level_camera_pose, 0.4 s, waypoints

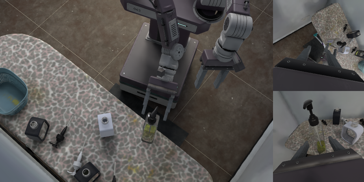R 102 1260 442, -25 50 -83, -96 0 29, 78. L 269 1046 479, -15 95 -27, -98 -18 -9, 60. Camera 2107, 2 92 40, 100 -2 0
R525815361475550417404500529078 L567761370485595473402482491060

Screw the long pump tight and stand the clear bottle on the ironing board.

R528810368474550417404500530078
